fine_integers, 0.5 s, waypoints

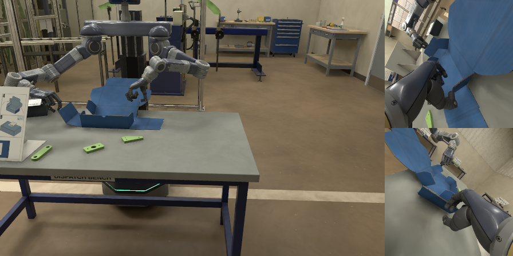R 514 -285 73, 2 39 -92, 5 92 39, 19, tips 15 31 123, 23 65 125, 6 65 124, -10 40 65, -21 39 59. L 428 118 90, 24 -1 -97, 5 100 0, 26, tips 17 -19 106, 16 -75 108, 6 -44 74, -10 -41 66, -22 -40 59. Base. Camera 1939 433 601, -92 -1 -40, -2 100 2
51417,-28462,7323,856,30702,6258,1866,1533,3137,12295,2320,6462,12475,598,6543,12417,-984,3981,6529,-2129,3895,5853,42797,11762,9006,741,28953,-60,2581,1667,-1863,10627,1641,-7537,10777,606,-4352,7446,-951,-4067,6644,-2172,-3955,5919,0,0,0

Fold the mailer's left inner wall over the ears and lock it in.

51239,-28372,7348,861,30704,6222,2646,1503,2583,12416,2355,6732,12536,695,6831,12548,-990,4003,6663,-2121,3908,5950,42802,11835,8984,736,28963,-46,2591,1670,-1857,10631,1591,-7479,10698,608,-4354,7458,-951,-4069,6657,-2153,-3954,5876,1,10,2
